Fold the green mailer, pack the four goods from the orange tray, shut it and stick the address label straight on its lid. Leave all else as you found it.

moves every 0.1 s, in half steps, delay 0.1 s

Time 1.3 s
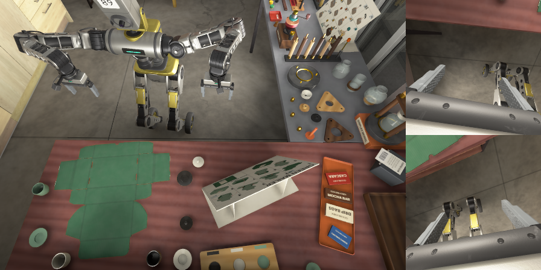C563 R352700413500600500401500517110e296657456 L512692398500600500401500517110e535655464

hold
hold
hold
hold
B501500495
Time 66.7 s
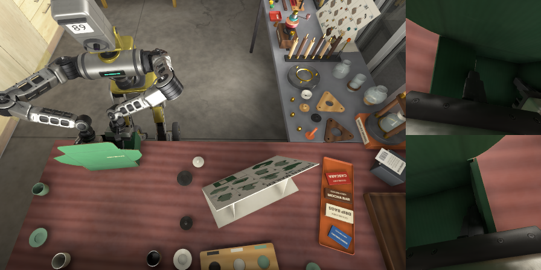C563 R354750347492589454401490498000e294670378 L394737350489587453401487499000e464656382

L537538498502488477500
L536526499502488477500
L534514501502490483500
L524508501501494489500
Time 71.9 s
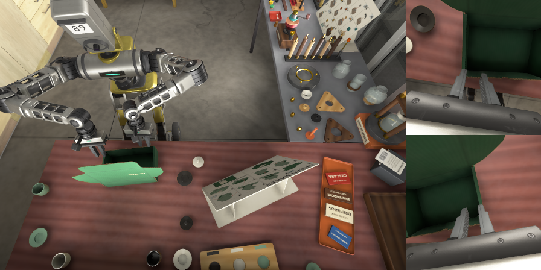C563 R378717339503594467400500492020e307657375 L427718352500598478401503511028e490653398

R481464534497500500506 L504488564510530497508
R482464535497502500500 L504486564509530495500
R481464534496502501507 L505486566511530494507
R481464534496500501500 L505488566512530495500
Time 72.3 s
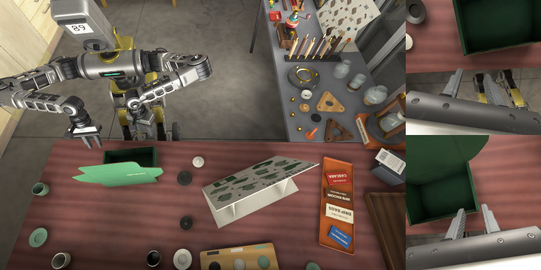C563 R374709347503594465400500493033e302653379 L428715366499599485406504534043e494652404

R483466532497500500500e481478524 L504488559510528497500
R491480520 L504494536507516496500
L500498513503506497500
hold
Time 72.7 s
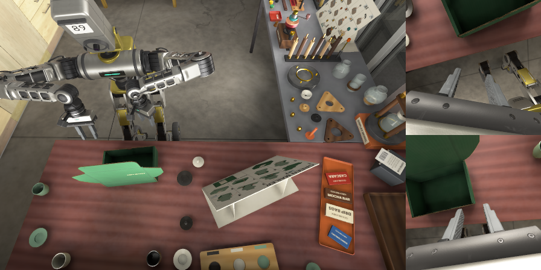C563 R371702353503593462400500493040e298649383 L429712378501600492414504551050e497652407

hold
R500500500
hold
R500500500 L501502502
R500498500
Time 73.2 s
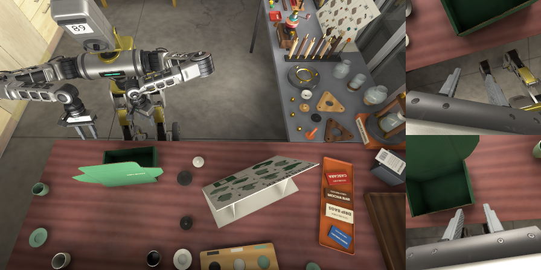C563 R371702353503593463400500493040e298649383 L429712378501600493415504552050e497652407

hold
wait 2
B500500501
B500500506
B500500514
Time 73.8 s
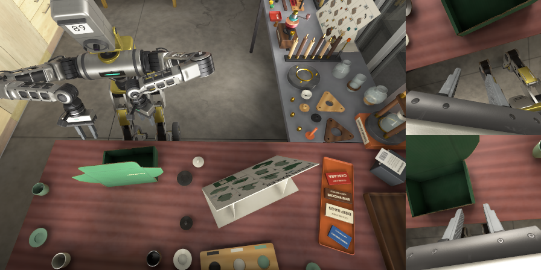C563 R371702353503593463400500492040e298649383 L430712379501600493414504551050e497652408

B501500522
R501500502 B501500529
B501500535
R501500502 L501500502 B501500541
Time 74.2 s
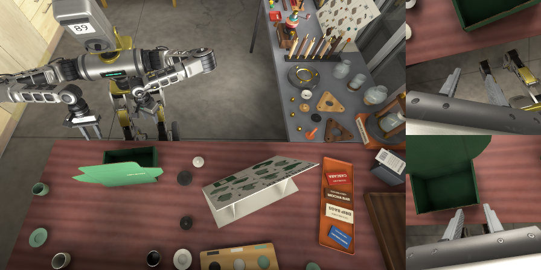C563 R379702352506593463401500485040e305649375 L435712382501600493411504545050e501652417

B502500548
B502500554
R502500499 L502500499 B502500559
L500500500500498500500 B502500564
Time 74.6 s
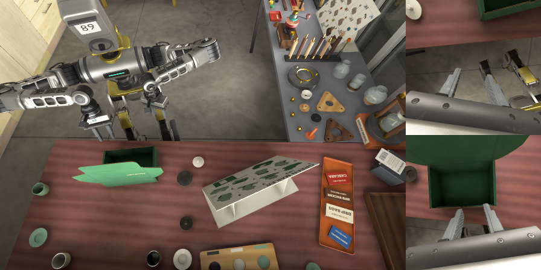C563 R393702351510593464404500472040e315649366 L445712388502600493406504533050e505652430

B502500569
L501500502 B502500573
L501500502 B502500576
R501500502 B502501578
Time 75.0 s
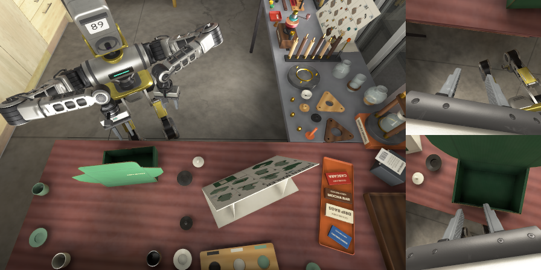C563 R417702355519593468413500451040e342649349 L459712403504600494400504509050e508652461

B502501580
B503500582
B503500584
B503500584
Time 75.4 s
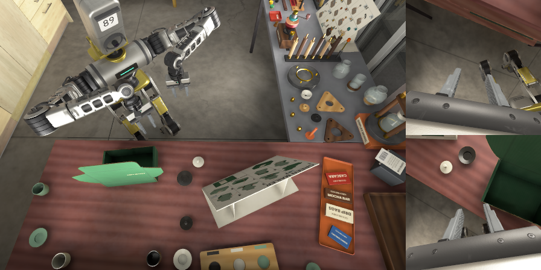C563 R442702365526593473428500431040e370649340 L471712421505600495401504484050e503652490

B502500583
B502500581
B502500580
B502500578
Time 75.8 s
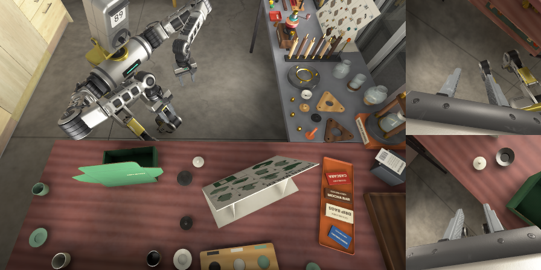C563 R463702380532593480447500415040e400649339 L477712443506600496408504460050e491652517

B502500575
B503500571
B503500567
B502500563
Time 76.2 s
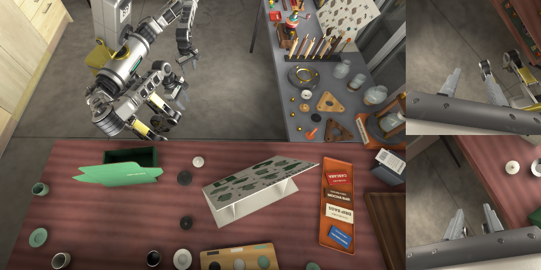C563 R477702396535593487466500406040e420649342 L478712460507600497418504443050e480652533

B501501557
R499500498 B501501552
B502500546
B502499540
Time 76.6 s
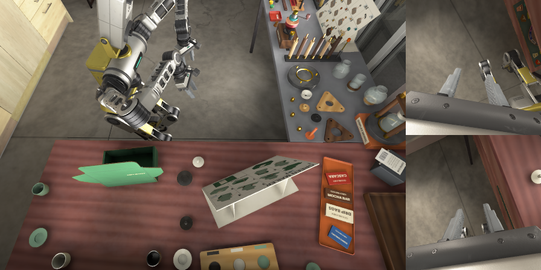C563 R487702415537593494485500401040e443649351 L476712477507600499431504428050e462652550

L500500497 B501500533
B500500526
B500500518
B500500511
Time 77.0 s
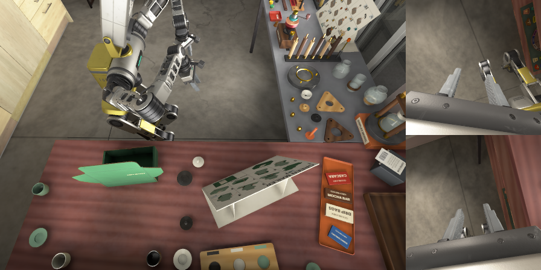C563 R491702424537593498494500400040e452649355 L473712485507600499438504422050e454652556

R500500497 L502500499500502500500 B501500505
B504500501
B511500500
B519500500
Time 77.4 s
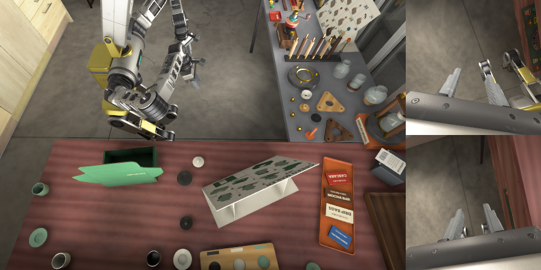C563 R492702425538593498495500400040e453649356 L474712486508600500438504421050e453652556

B527500500
B534500500
B541500500
B547500500
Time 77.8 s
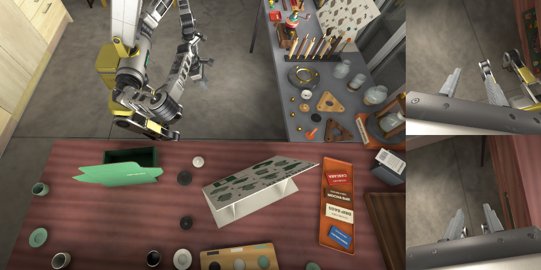C563 R505702424538593498495500400040e469649355 L487712485508600500438504421050e469652555

B553500500
B557500500
B562500500
B565500500
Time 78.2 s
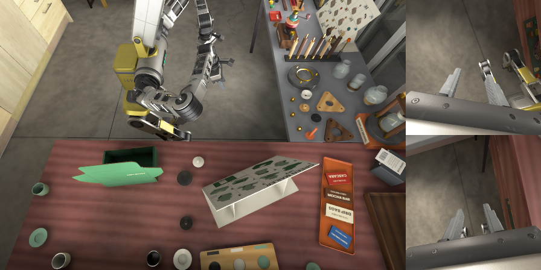C563 R528702423538593498495500400040e493649354 L511712484508600500438504421050e494652554

B568500500
B570500500
B571500500
B570500500
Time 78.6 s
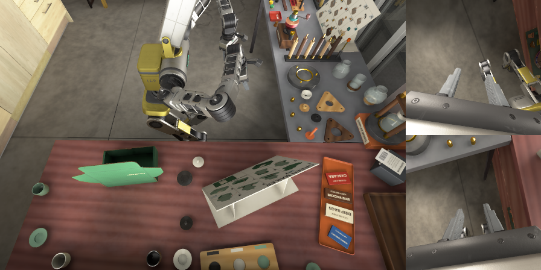C563 R559702421537593498495500400040e524649352 L541712482508600500438504421050e524652552

B569500500
B568500500
B566500500
B562500500
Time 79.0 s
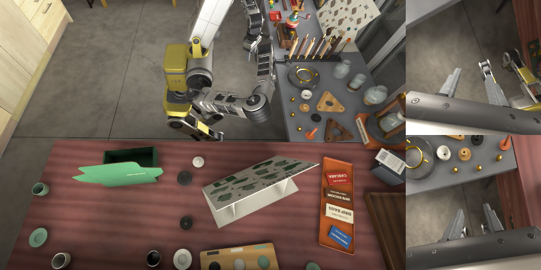C563 R589702419537593498495500400040e554649350 L571712481507600500438504421050e554652551

B558500500
B553500500
B548500500
B542500500
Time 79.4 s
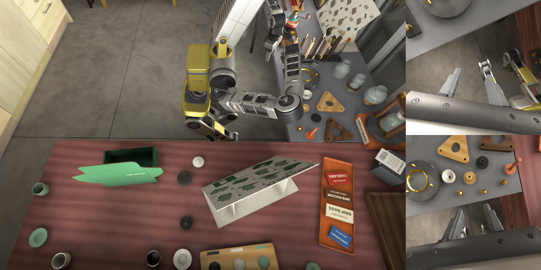C563 R614702418537593498495500400040e578649349 L596712479507600500438504421050e578652550

B535500500
B527500500
B520500500
B512500500
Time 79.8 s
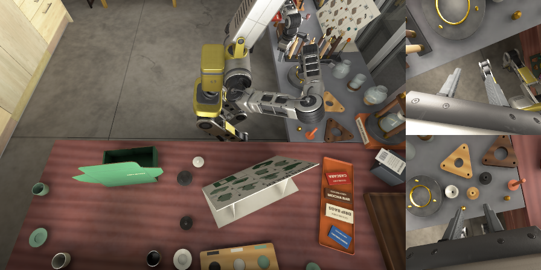C563 R628702417537593498495500400040e590649348 L610712479507600500438504421050e591652549

B505500500
hold
hold
hold
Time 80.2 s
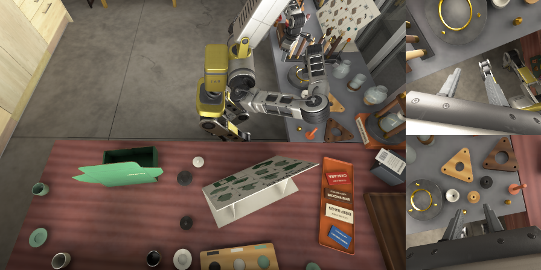C563 R630702417537593498495500400040e592649348 L612712478507600500438504421050e592652549

hold
hold
B508500500
B519500500
B525500500
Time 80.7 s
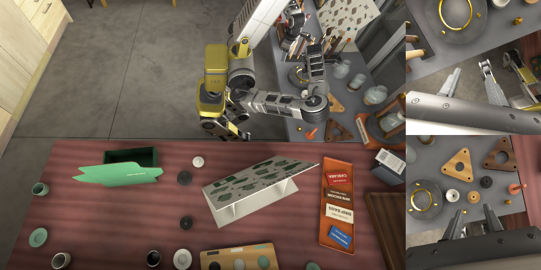C563 R632702417538593498495500400040e595649348 L614712478508600500438504421050e596652549

B518500500
B506500498
B500500494
B499500488
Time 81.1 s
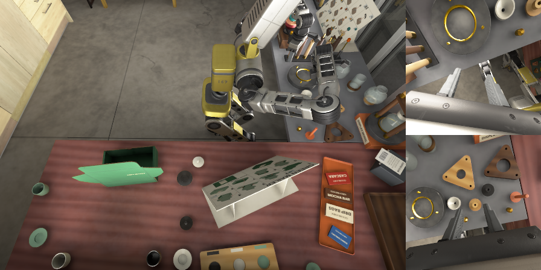C563 R638702417537593498495500400040e599649348 L621712478507600499438504422050e601652548

B501500481
B502500474
R499500498 B503500468
B504500463
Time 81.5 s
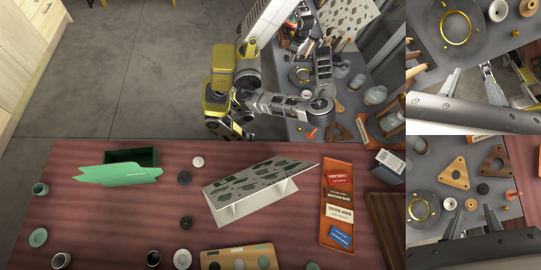C563 R637702410537593496488500401040e592649343 L623712472507600499433504426050e609652543

B505500457
L502500499 B505500451
B505500446
L499500498 B506499442
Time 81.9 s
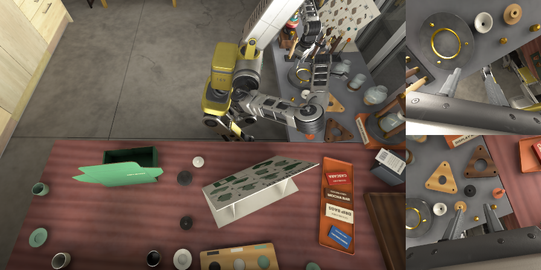C563 R633702396536593491475500403040e579649336 L628712460507600498424504436050e625652531

B506499438
B506500433
R499500498 B507500429
L500500500 B507500426
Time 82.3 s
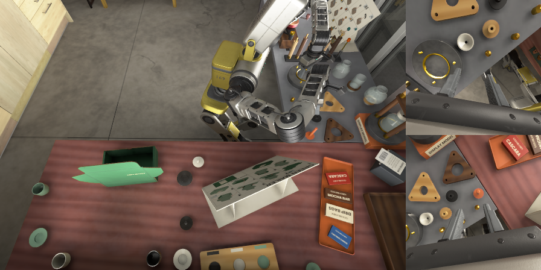C563 R624702378534593484457500410040e559649329 L632712441507600497413504452050e643652511

B507499423
B508499421
B508499419
B508500417
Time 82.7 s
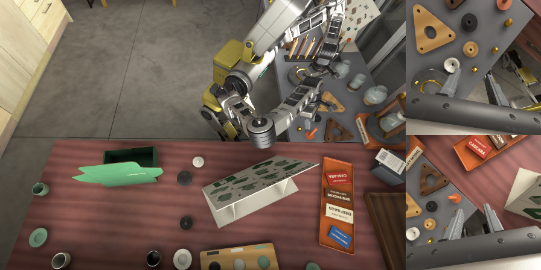C563 R609702359529593476437500423040e534649327 L632712419506600495404504474050e659652483

B508500416
B508499416
B508499416
B508499416
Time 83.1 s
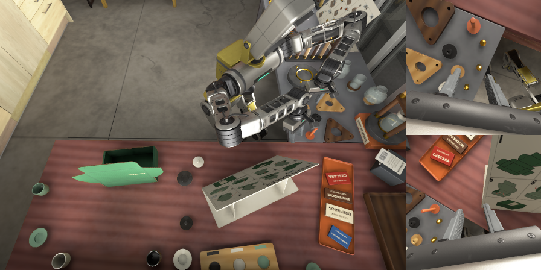C563 R589702343522593470419500441040e507649331 L626712395504600494400504499050e669652450

B508500417
B508500419
B508499420
B507499422
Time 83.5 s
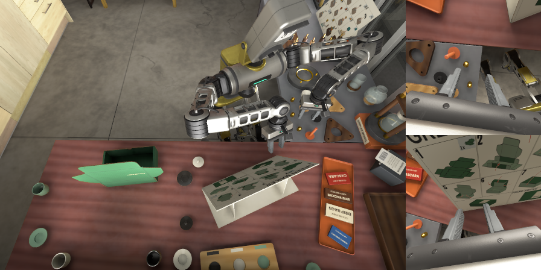C563 R565702333514593465407500464040e484649342 L614712374503600493403504524050e669652417

B507499426
B507500429
B507500432
B506500436
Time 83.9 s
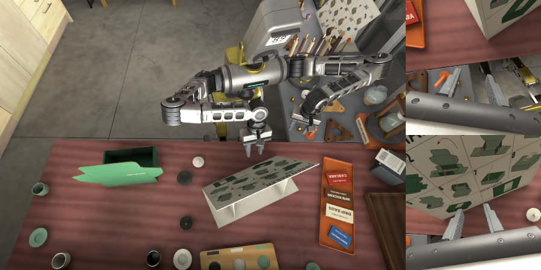C563 R542702329506593463401500485040e465649355 L599712358501600493411504545050e663652388

B505499441
B505500446
B505500451
B504500456
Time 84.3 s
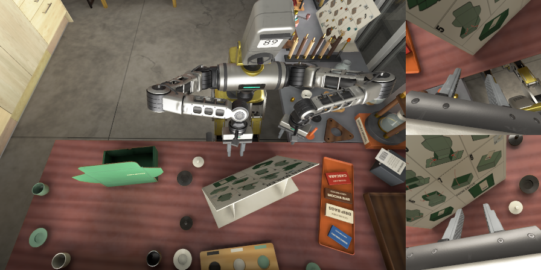C563 R524702330499593462400500503040e454649369 L585712348500600493420504560050e654652368

B504500462
B503500468
R502500499 B503500474
B502500479
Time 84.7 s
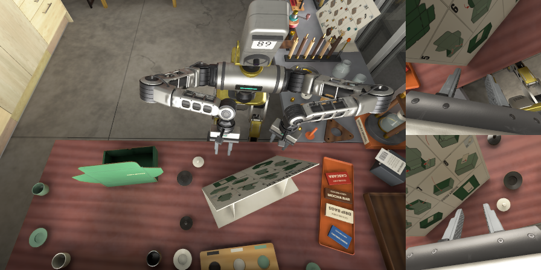C563 R513702332495593463401500514040e448649377 L576712343499600493427504569050e647652356

R502500499 B501500486
R503500500 L503500500 B501500492
hold
hold
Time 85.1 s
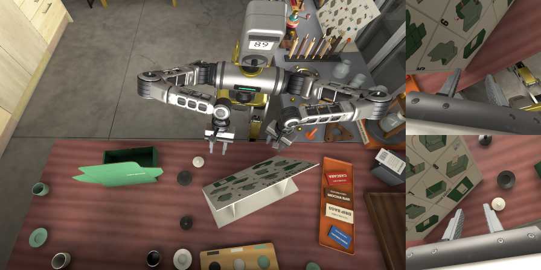C563 R510702332494593463402500518040e446649380 L573712342499600493430504571050e645652353

hold
hold
hold
L544510503503500500500
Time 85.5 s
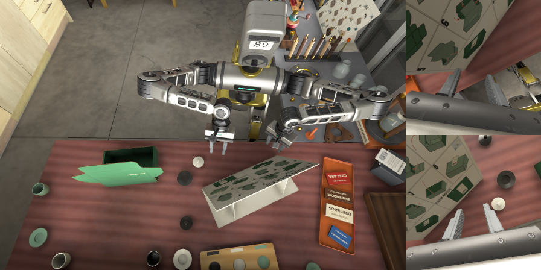C563 R510702332493593463402500518040e447649380 L573712342499600493430504571050e645652353

L586518504506502498500
L605522505507504499500
L602522502506504498504
L601524497506508498500
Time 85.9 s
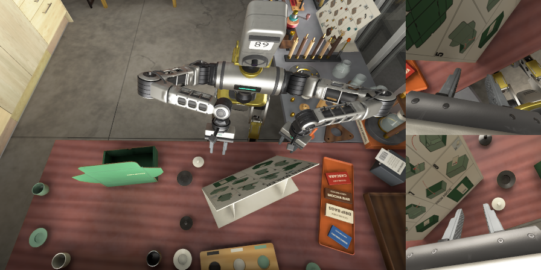C563 R510702332494593463402500518040e447649380 L593717343499600497431501573053e663664365

L601528487506514498506
L599530476503518497500
L596530468500522497506
L592530458500528497500
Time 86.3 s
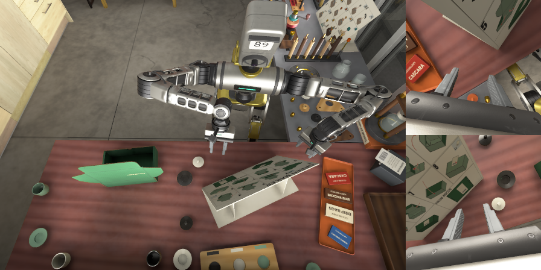C563 R510702332494593463402500518040e446649380 L614723338499600500441500581065e673677380

L587532449500532497503
L577530439499534498500
L568528429499534498500
L556524420499536498500
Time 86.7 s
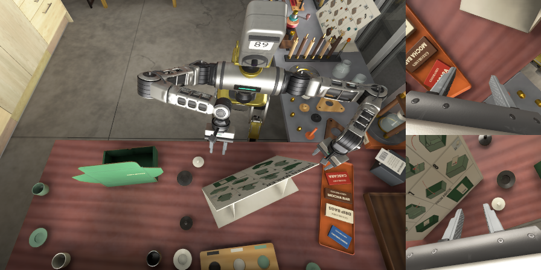C563 R510702332493593463402500518040e446649380 L631730326500600500463500593068e674681383

L544522415499538498500e483476460
L535520410499536498500
L529516406497536500500
L523518409499538498500
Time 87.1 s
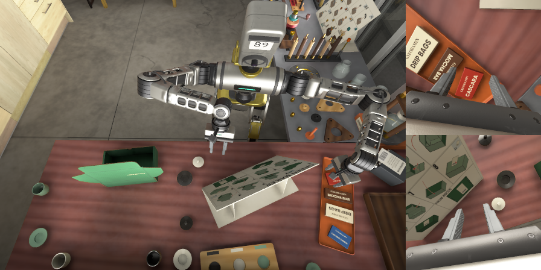C563 R510702332493593463402500518040e447649380 L639734307500600501489499599068e669676373

L516518406499538498500
L509518404497536500500
L505516402497536500500e438494421
L503516402497536500500e427502417
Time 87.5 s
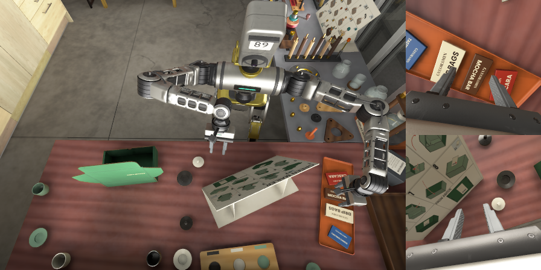C563 R510702332493593463402500518040e447649380 L643738287500600501517499599068e658674357

L502514408499534498500e419512424
L499510442499522498500
L497502477
hold
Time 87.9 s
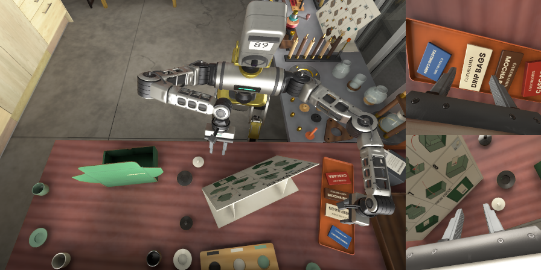C563 R510702332493593463402500518040e447649380 L643741275500600501532499595068e647676346

hold
L497500497498500501500
L499500498
L501512502
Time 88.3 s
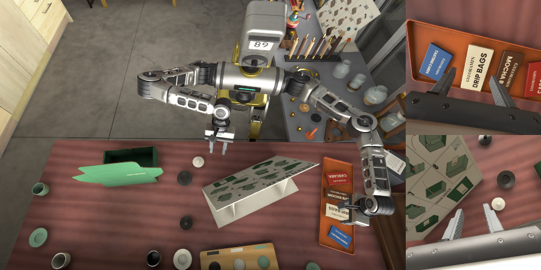C563 R510702332493593463402500518040e447649380 L643740275500600500532500595068e647676346

L503530503
L505544503500500500497
L504548502500500500496
L503538500500500500497
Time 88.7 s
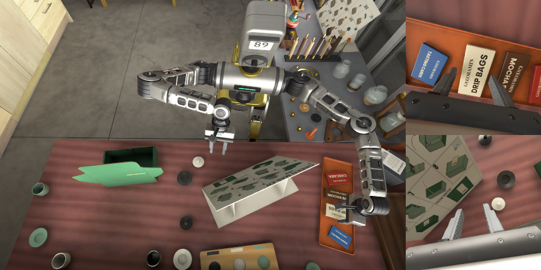C563 R510702332493593463402500518040e447649380 L644749275500600500532500595064e647680346

L500518500
hold
hold
L500500500500500500497
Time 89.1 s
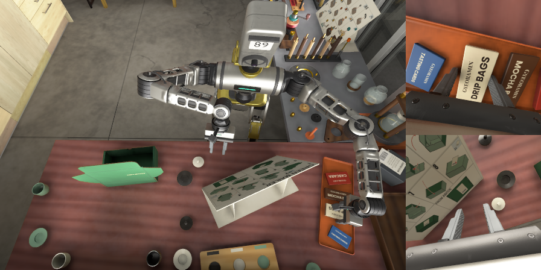C563 R510702332493593463402500518040e447649380 L644751275500600500532500595062e647681346

L500500500500500500496
L500500500500500500497
hold
L500500500500500500497
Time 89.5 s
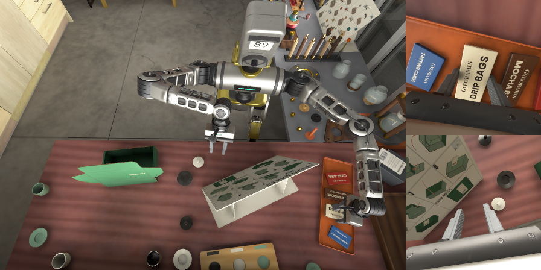C563 R510702332493593463402500518040e447649380 L644751275500600500532500595056e647681346

hold
L500500500500500500497
hold
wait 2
L504474515500496500500
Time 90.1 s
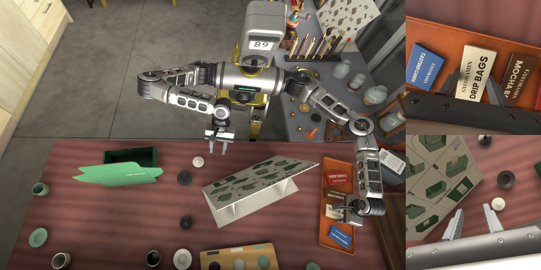C563 R510702332493593463402500518040e447649380 L644751275500600500532500595053e647681346

L509452534500490500500
L517462559498484501500e559470553
L521488576500480500500
L523500585500476500500
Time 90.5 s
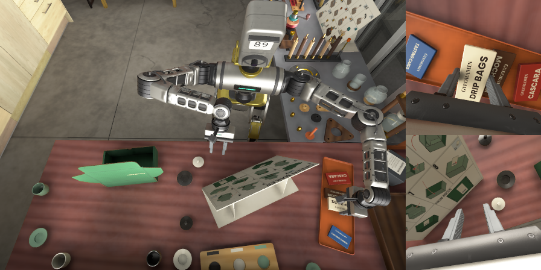C563 R510702332493593463402500518040e447649380 L647744287500600499522501598053e659676357

L523502585501476502500
L523502585501476502500
L523502582501478502500
L521510576500480500500
